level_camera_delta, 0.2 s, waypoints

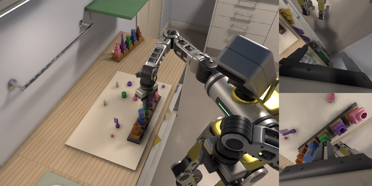R 47 910 839, 0 100 0, 72 0 69, 11. L 216 633 308, 0 100 0, 35 0 -94, 110. Base. Camera 1837, 1 70 71, 100 -1 0

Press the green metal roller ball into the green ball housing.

R500502500500500500489 B500500500
